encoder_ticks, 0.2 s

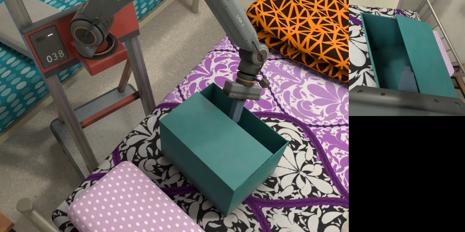R joints -41 38 107 -50 54 -86, 589 225 201, 34 -53 -78, -34 -84 42, 0. Torso joints 530. Camera 1035 -336 1242, -47 34 -81, 58 81 0
1583,2478,3271,1479,2660,1066,0,530

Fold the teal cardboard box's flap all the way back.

1578,2441,3298,1452,2654,1075,0,530
